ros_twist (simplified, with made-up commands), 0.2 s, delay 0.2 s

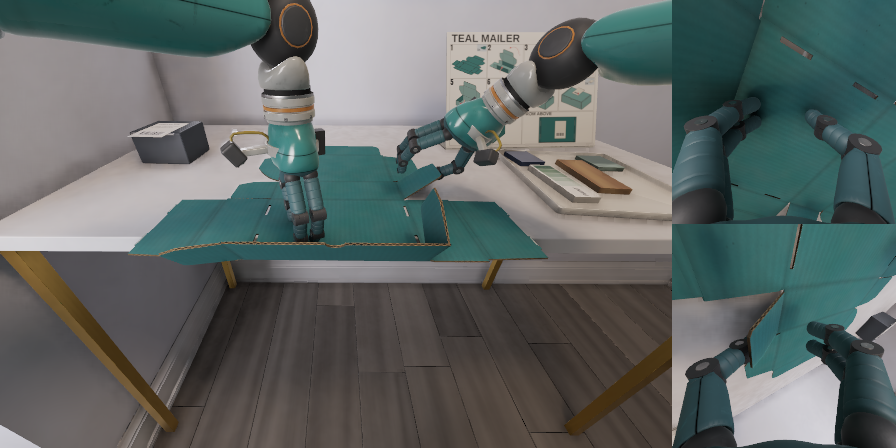R 655 -150 50, 36 53 -76, -21 84 49, 51, tips 0 -35 146, 12 33 146, -12 33 147. L 521 54 19, -2 0 -100, 92 40 -2, 49, tips 0 32 145, 12 -34 147, -12 -34 147. Base. Head 0 34. Camera 195 0 241, 83 0 -56, 0 -100 0

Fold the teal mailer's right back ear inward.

right_twist: {linear: {x: 0.011, y: 0.139, z: 0.048}, angular: {x: -0.08, y: 0.34, z: -0.01}}
right_gripper: {position: 0.049}
right_thumb: {thumb_x: 0.000, thumb_y: 0.006, thumb_z: -0.004}
right_index: {index_x: 0.000, index_y: 0.000, index_z: 0.000}
right_middle: {middle_x: 0.000, middle_y: 0.000, middle_z: 0.000}
left_twist: {linear: {x: 0.002, y: 0.001, z: 0.000}, angular: {x: 0.00, y: 0.00, z: 0.00}}
left_gripper: {position: 0.051}
left_thumb: {thumb_x: 0.000, thumb_y: 0.003, thumb_z: 0.007}
left_index: {index_x: 0.000, index_y: 0.005, index_z: -0.006}
left_middle: {middle_x: 0.000, middle_y: 0.000, middle_z: 0.000}
cmd_vel: {linear: {x: 0.000, y: 0.000}, angular: {z: 0.00}}
head: {pan: 0.00, tilt: 0.00}
